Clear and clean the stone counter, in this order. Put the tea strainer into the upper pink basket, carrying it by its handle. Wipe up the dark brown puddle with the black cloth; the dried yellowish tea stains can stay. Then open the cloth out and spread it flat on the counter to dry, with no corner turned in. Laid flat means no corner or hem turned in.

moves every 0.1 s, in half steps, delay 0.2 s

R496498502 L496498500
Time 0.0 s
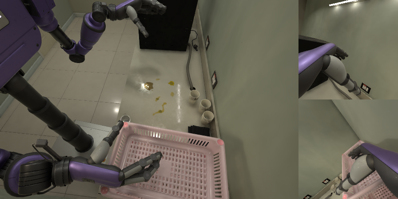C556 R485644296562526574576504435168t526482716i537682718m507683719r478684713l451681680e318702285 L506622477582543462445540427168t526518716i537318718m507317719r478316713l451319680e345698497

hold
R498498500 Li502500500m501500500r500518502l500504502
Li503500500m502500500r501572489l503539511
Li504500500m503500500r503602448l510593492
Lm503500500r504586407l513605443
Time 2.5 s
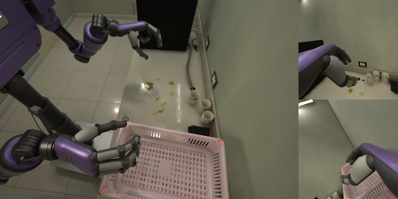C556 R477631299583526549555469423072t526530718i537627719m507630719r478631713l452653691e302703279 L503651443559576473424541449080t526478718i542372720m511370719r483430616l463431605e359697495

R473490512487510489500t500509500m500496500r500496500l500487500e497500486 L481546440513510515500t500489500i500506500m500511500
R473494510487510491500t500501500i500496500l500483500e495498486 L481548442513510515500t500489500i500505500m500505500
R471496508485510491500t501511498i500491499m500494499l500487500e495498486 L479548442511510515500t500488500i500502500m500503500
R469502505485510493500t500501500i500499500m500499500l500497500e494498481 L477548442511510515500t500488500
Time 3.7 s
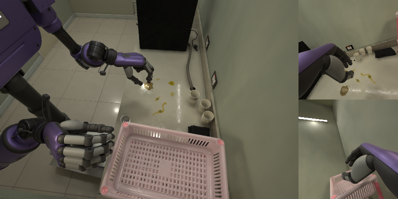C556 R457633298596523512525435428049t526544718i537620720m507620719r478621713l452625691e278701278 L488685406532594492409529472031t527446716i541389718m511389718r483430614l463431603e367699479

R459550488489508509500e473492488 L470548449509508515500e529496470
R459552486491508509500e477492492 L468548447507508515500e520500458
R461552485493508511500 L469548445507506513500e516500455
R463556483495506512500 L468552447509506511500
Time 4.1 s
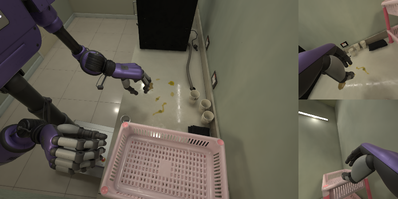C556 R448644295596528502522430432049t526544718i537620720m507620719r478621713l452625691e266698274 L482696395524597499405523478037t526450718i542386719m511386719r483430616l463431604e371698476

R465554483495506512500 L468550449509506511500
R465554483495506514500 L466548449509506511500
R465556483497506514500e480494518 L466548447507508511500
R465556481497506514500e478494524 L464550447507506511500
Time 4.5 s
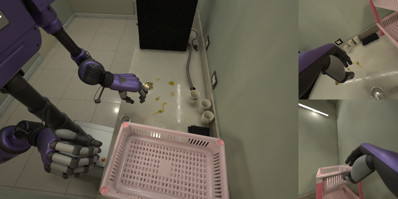C556 R441655291593535496524429434049t526544718i537620720m507620719r478621713l452625691e255694273 L475708385516598506403517482037t526450718i542386719m511386719r483430616l463431604e371698468

R465554481499506512500e485496517 L462550447507506511500
R467554483499506514500e493498507 L464548449509506509500
R469556483499506514500e497498506 L466548451507506509500
R469554483497506514500e499500506 L464550451507506511500
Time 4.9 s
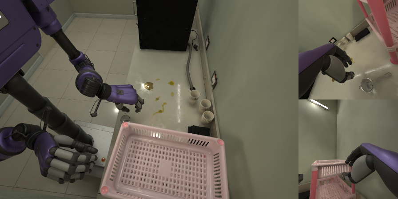C556 R433667287590544492528430434049t526544718i537620720m507620719r478621713l452625691e245690275 L467719374509599513401511487037t526450718i542386719m511386719r483430616l463431604e370699459

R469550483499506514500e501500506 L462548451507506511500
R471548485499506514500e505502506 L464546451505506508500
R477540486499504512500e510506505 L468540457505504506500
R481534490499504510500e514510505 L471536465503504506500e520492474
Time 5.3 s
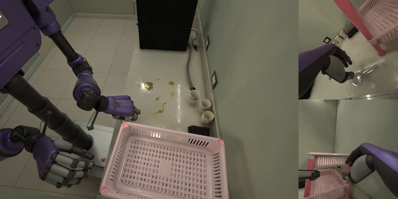C556 R427679284585552489533433434049t526544718i537620720m507620719r478621713l452625691e238686275 L459730363503598520400505491037t526450718i542386719m511386719r483430616l463431604e369699450

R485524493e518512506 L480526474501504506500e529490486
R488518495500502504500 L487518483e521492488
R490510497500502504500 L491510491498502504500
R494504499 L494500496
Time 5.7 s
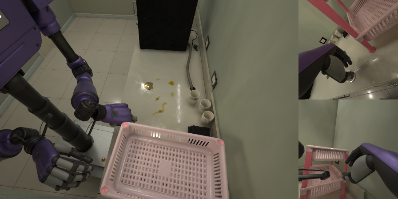C556 R424686282582556487535434433049t526544718i537620720m507620719r478621713l452625691e234684275 L454738357500597525400501494037t526450718i542386719m511386719r483430616l463431604e370698445

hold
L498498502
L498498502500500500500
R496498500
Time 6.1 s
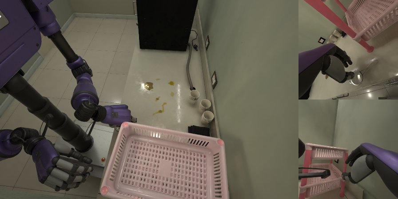C556 R423687281581557487535435433049t526544718i537620720m507620719r478621713l452625691e234684275 L453738356498597524400500494037t526450718i542386719m511386719r483430616l463431604e370698444

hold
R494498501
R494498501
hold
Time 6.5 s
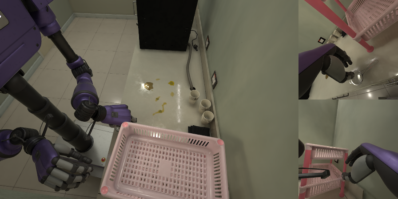C556 R423687281581558487536435433049t526544718i537620720m507620719r478621713l452625691e234684275 L453738356498597524400500494037t526450718i542386719m511386719r483430616l463431604e369698444

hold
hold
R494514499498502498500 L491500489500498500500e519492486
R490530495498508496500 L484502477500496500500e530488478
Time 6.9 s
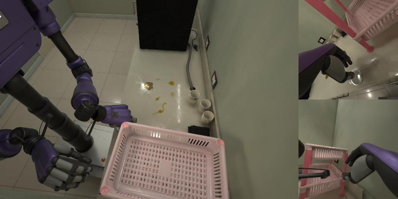C556 R423687281581558487536435433049t526544718i537620720m507620719r478621713l452625691e234684275 L453738356498597524400500494037t526450718i542386719m511386719r483430616l463431604e369698444

R489552493497512494500 L475502460500492500500e545482468
R489568491495516492500 L470504451500490500500e558476461
R487586489495520492500e551530508 L470508449500490500500e554474456
R485592485493522491500e567536494 L472512455500492502500e546474458
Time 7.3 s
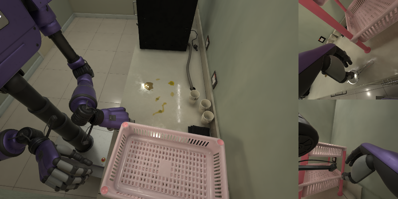C556 R421694280582554480529432433050t526544718i537620720m507620719r478621713l452625691e233684278 L449739350498597524401500490037t526450718i542386719m511386719r483430616l463431604e373696442

R489586485495520494500e566536506 L481522468500494504500e543478472
R493576487496518498500e564534507 L490528481e543480486
R495556490498514500500e556528499 L496534496e544482500
R497536492500508502500e545520496 L500534500e544482508
